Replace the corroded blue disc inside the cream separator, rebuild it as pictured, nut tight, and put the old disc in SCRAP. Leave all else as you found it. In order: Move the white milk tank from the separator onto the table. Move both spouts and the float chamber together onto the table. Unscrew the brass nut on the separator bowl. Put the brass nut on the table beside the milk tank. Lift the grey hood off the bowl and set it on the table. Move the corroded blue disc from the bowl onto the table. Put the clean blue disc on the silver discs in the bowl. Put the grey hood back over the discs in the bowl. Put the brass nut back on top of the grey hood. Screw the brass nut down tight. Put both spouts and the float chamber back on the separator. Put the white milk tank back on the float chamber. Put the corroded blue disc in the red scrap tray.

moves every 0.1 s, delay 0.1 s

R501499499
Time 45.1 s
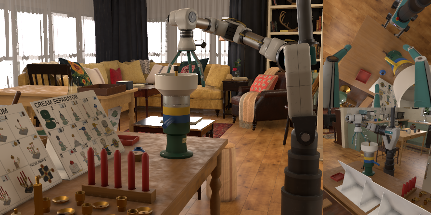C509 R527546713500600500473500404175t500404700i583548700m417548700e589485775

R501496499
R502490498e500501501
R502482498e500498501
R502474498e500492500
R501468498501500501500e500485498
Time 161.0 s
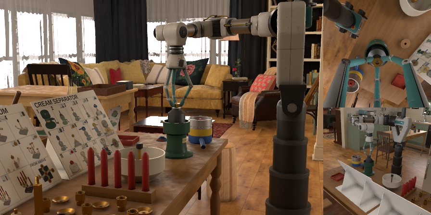C509 R514563672500600500409500542025t500481699i517509699m484510699e565483744

R501498499500574500500t500514496i482491493m515490494e502500501
R501498499500574500500t500515495i481490492m517490493
R501498499500574500500
R501499499500573500500
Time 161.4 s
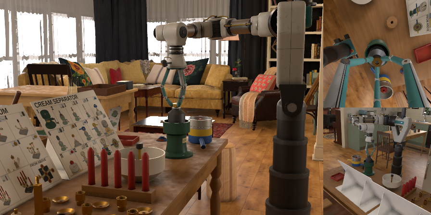C509 R514563672500600500473500596024t500481699i516509699m484509699e565483744

R501498499501573500500m516489493
R501498499501573500500e501500501
R501498499500574500500
R501498499500574500500
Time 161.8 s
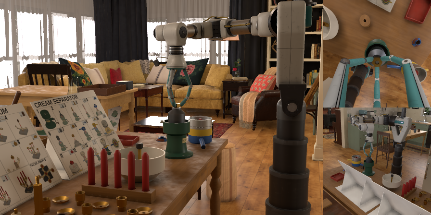C509 R514563672500600500556500583024t500481698i516509699m484509698e565484744

R501498499500574500500
R501498499500573500500e501501500
R501498499501573500500
R501498499501573500500
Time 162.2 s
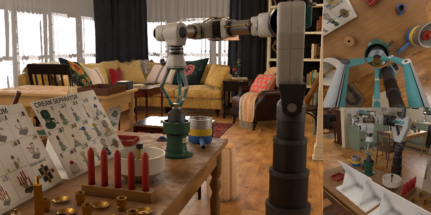C509 R514563672500600500599500510024t500482698i516509699m483509698e565485744

R501498498500574500500e502500502
R501498499500574500500
R501498499500574500500
R501498499500573500500
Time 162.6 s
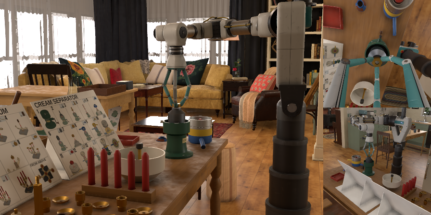C509 R514563672500600500572500431024t500482698i516509699m483509698e565485744

R501498498500573500500
R501498498501574500500e502501502
R501498499501570500500
R501498499500550500500
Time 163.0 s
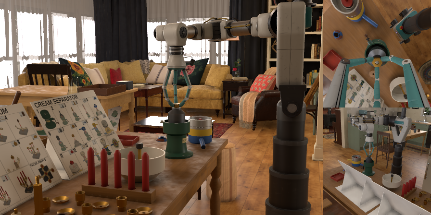C509 R514563672500600500494500400024t500482698i516509699m483509698e565486744

R501498499500526500500
hold
hold
hold
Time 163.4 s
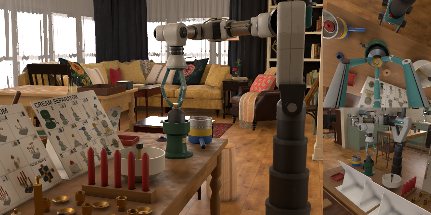C509 R514563672500600500452500412024t500482698i516509699m483509698e565486744

Rt500510497i486491495m513491495
Rt500503499i495497499m505497499
R501498499500499500500t500499500i501500500m499500500
R501498499500495500500t500499500i501501500m499501500
R501498499500475500500t500498500i501501500m499501500
R500499498500452500500t500498500i502501500m498501500
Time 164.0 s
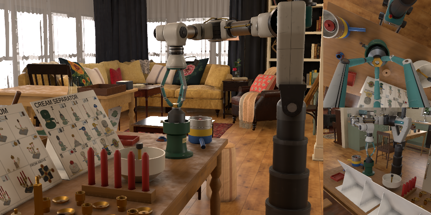C509 R514563672500600500455500411028t500480698i518511699m481510699e565486744

R500499498500435500500t500496500i503501500m497502500e501497501
R501499498500429500500t500498500
R501499499501427500500t500498500i502501500
R501499499500426500500t500498500i502501500
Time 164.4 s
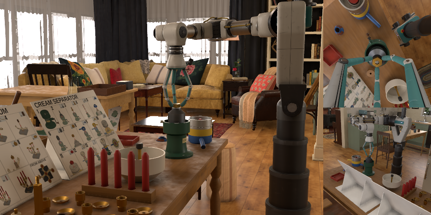C509 R514563672500600500527500404035t500477698i521512699m479512699e565485744

R501499499500426500500t500498501i502501500m499501500
R501499499500427500500t500498501e503497503
R501499498500427501500
R501499498500427501500t500499500m499500500
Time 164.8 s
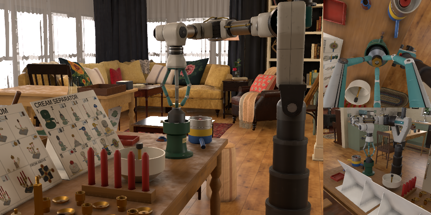C509 R514563672500600500591500458039t500474699i523513699m478513699e565485744

R500499498500426500500
R500499499500426500500e501498500
R500499499500426500500
R501498499500427500500
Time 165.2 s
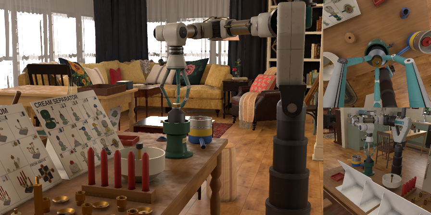C509 R514563672500600500590500543040t500473699i523513699m477513699e565485744

R501499499500427500500
R501499499500427500500
R500499498500426500500e502498502
R501499498500426500500
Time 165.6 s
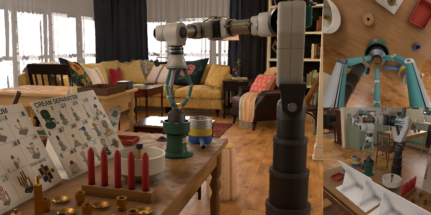C509 R514563672500600500526500597040t500473699i523513699m477513699e565484744

R501499498500426500500
R501499499500427500500
R501499499500427500500
R501499499500427500500e502498501
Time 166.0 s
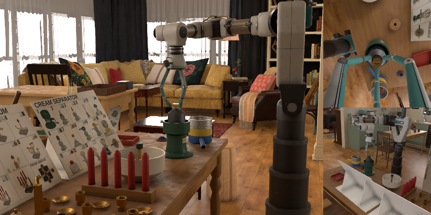C509 R514563672500600500443500582040t500473699i523513699m477513699e565484744

R501499499500426500500
R500499499500430500500
R501499499500451500500
R501499499500474500500
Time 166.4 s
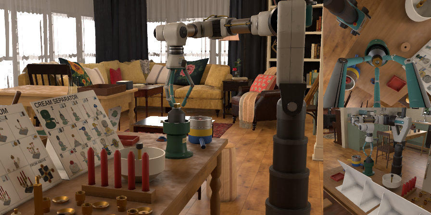C509 R514563672500600500401500512040t500473699i523513699m477513699e565483744

hold
hold
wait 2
Rt500505500i495497500m504498500
R500499498500501500500t500511500i491495500m509495500
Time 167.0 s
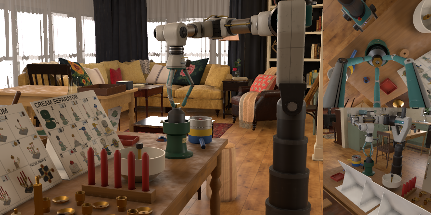C509 R514563672500600500400500498040t500473699i523513699m477513699e565483744

Rt500511500i490494500m510495500
R501499498500506500500t500500499i499499500m501500500
R501499499500525500500t500504498i493496497m505497498
R501500499500548500500t500509496i487493494m511493495e502499502
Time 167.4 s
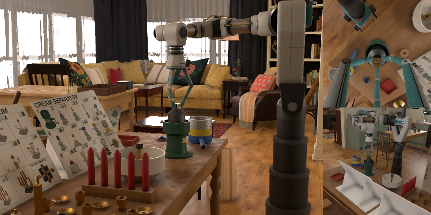C509 R514563672500600500400500500027t500480700i517510700m483510700e565483744

R501499499501565500500t500510497i486493495m512492495
R501499499501571500500i487494495
R500498499500573500500i485493495m512491496
R501499499500574500500t500511497i483492494m513490495
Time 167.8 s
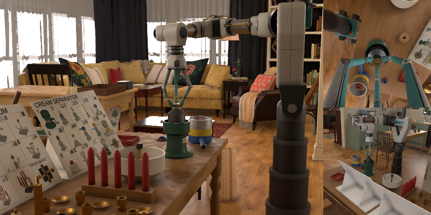C509 R514563672500600500427500568025t500481698i517509699m484510699e565483744

R501499499500574500500t500513496i481491493m516489494
R501499499500574500500i480491493m517489493e502500501
R501499499500573500500
R501499499500574500500
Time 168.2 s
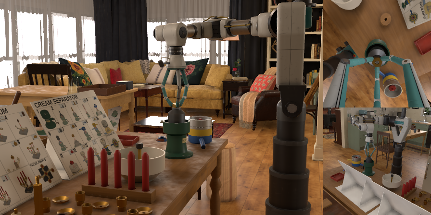C509 R514563672500600500494500600024t500482698i516509699m484510699e565484744

R501499499501574500500
R501499499501574500500
R501498499501573500500e502499502
R501498499500573500500
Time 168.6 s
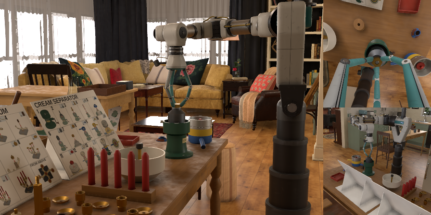C509 R514563672500600500573500568024t500481698i516509699m483509699e565485744

R501499499500574500500
R501499498500574500500
R501499498500574500500
R501498498501573500500e502502502
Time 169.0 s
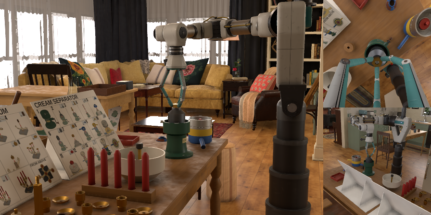C509 R514563672500600500599500488024t500481698i516509699m483509699e565485744

R501499499501573500500
R501499498501574500500
R501499499500574500500m517488493e502502501
R501498499500574500500
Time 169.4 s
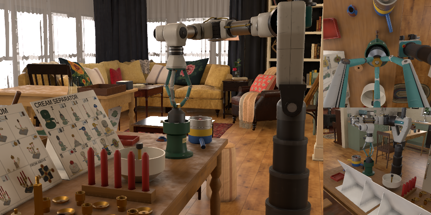C509 R514564672500600500555500417024t500482698i516509699m483509699e565486744

R501498499500573500500
R500499499500570500500e502502501
R500498499500550500500
hold
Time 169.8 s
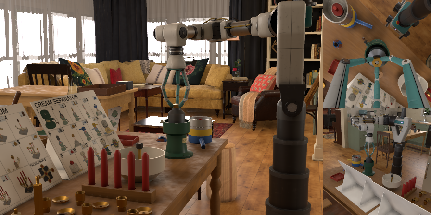C509 R514564672500600500473500404024t500482698i516509699m483509699e565486744

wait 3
Rt500510497i486492495m513491495
Rt500503499i495497498m505497498
R501498499500499501500t500499500i501500500m499500500
R501499499500495501500t500499500i501501500m499501500
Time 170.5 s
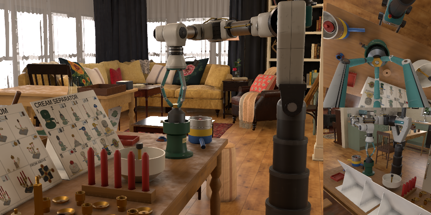C509 R514564672500600500452500412025t500481698i516509699m483509699e565486744

R501499499500475500500t500498500i501501500m498501500
R501499499501452500500t500498500i501501500m498501500
R501499498501435500500t500496500i505503500m496502500
R501499498500429500500t500496500m497502500e501496501
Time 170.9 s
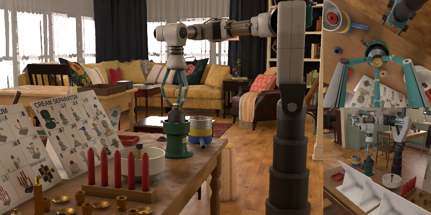C509 R514563672500600500474500403030t500479698i518511699m481510699e565486744

R501499498500427500500t500496501
R500499499500427500500m499501501
R501499499500426500500
R501499499500426500500
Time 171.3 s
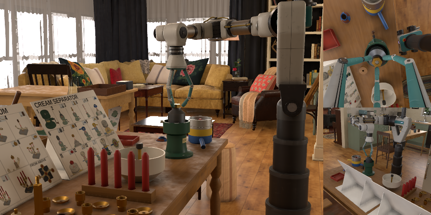C509 R514563672500600500556500417040t500474699i523514699m477513699e565485744

R501499499500426500500e502498502
R501499499500427500500
R500499498500427500500
R500498498500427501500
